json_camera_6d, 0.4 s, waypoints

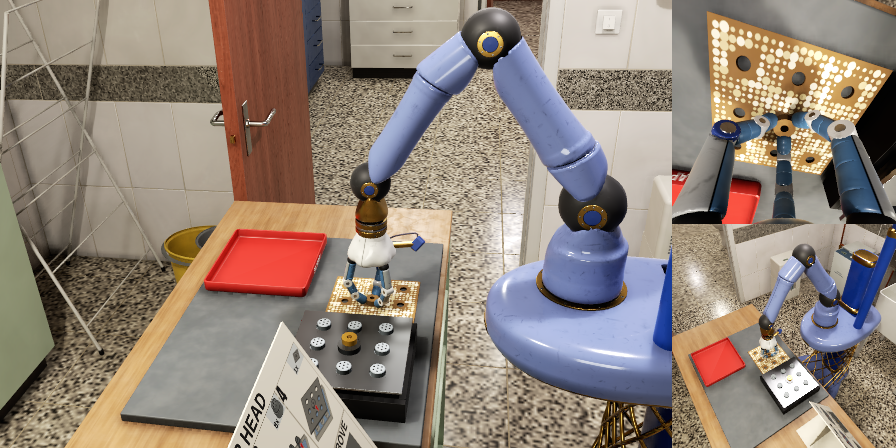R 73 144 1410, 4 88 48, -44 44 -78, 20, tips 0 -17 146, 16 9 146, -16 9 146. Base. Camera 841, -5 -88 -48
{"arm": {"position": [0.073, 0.144, 1.410], "rotation": [0.897, 0.179, -0.403, -0.440, 0.445, -0.780], "gripper": 0.020, "thumb": [0.000, -0.017, 0.146], "index": [0.016, 0.009, 0.146], "middle": [-0.016, 0.009, 0.146]}, "base": [0.000, 0.000, 0.000]}

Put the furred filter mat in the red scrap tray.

{"arm": {"position": [0.065, 0.110, 1.396], "rotation": [0.897, 0.180, -0.403, -0.440, 0.443, -0.781], "gripper": 0.005, "thumb": [0.000, -0.008, 0.143], "index": [0.006, 0.004, 0.141], "middle": [-0.006, 0.003, 0.141]}, "base": [0.000, 0.000, 0.000]}
